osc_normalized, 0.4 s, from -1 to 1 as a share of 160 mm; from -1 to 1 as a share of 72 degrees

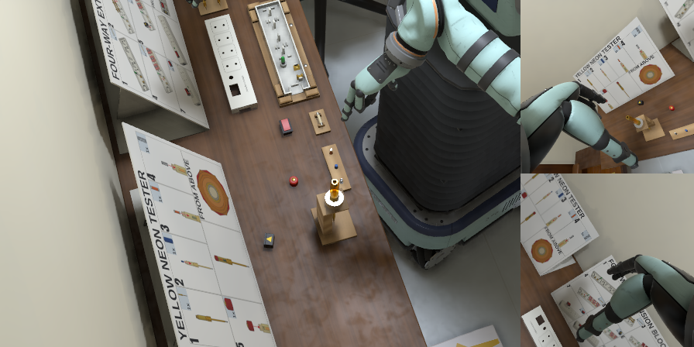R 518 -180 1167, 0 0 -100, 100 0 0, 81, tips 13 -10 103, 18 89 104, 3 90 105. L 440 150 1150, 0 0 -100, -100 0 0, 60, tips 13 10 103, 13 -88 104, 5 -36 65. Base. Camera 922 689 2380, -19 -39 -90, -82 56 -7

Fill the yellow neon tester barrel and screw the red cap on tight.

[0.000, 0.000, 0.000, 0.000, 0.000, 0.000, -1.00, 0.000, 0.000, 0.000, 0.000, 0.000, 0.000, 0.000, 0.000, 0.000, 0.010, -0.060, -0.231, 0.053, -0.002, -0.051, -0.01, 0.001, -0.085, 0.009, -0.004, 0.095, 0.008, 0.000, 0.000, 0.000, 0.000, 0.000, 0.000]
